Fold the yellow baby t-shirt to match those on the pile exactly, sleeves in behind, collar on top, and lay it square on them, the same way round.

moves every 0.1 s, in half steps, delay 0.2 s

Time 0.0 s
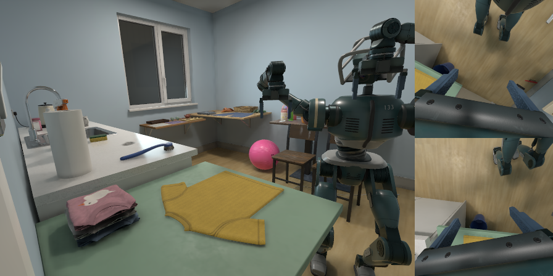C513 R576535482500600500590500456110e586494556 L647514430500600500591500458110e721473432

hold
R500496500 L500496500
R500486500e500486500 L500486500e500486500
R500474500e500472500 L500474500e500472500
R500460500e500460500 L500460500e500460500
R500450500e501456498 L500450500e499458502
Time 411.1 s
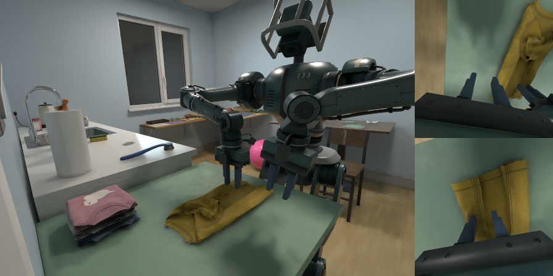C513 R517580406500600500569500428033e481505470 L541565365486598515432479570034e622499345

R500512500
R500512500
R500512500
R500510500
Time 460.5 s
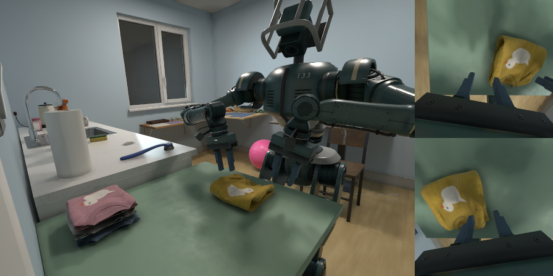C513 R515572422515598485432521570042e478529499 L551566386483597517432476569042e629523347

R504508493501500501500
R506508494503500503500
R504510496
R501510496503500503500
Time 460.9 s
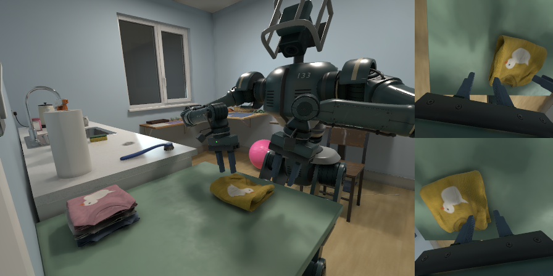C513 R516573420513598486432519570042e478530496 L551566386483597517432476570042e629523347

R501512496
R503510494501500501500
R503510497501500501500
R503510497
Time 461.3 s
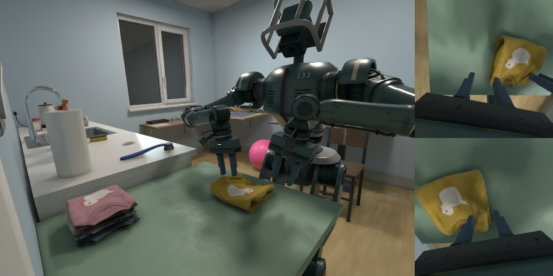C513 R516575419512599488431516571042e479530493 L551566386483597517432476570042e629523347

R503512497501500501500
R503512497501500501500
R501512499
R501512499
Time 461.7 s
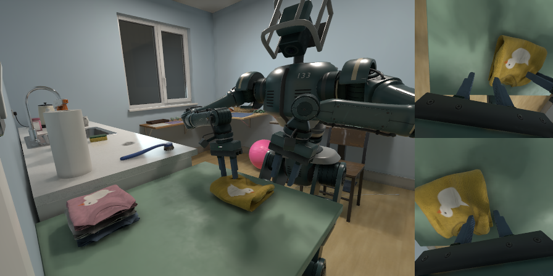C513 R517578418511599489431515571042e479531492 L551566386483597517432476570042e629523347

R503512497
R503510497
R501510499
R500512500
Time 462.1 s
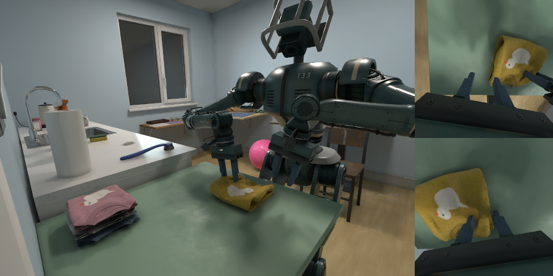C513 R517580418510599490431515571042e480532491 L551566386483597517432476569042e629523347

R501512499
R501512499
R500512500
R500512500
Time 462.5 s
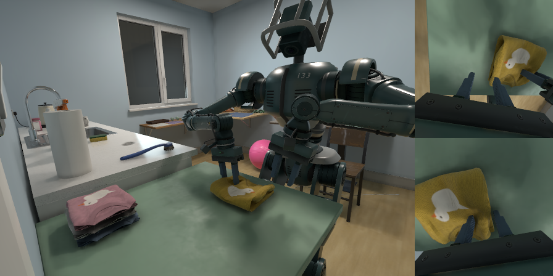C513 R517582418510599490431515571042e480533491 L551566386483597517432476569042e629523347

R500508500
R500504500
hold
hold
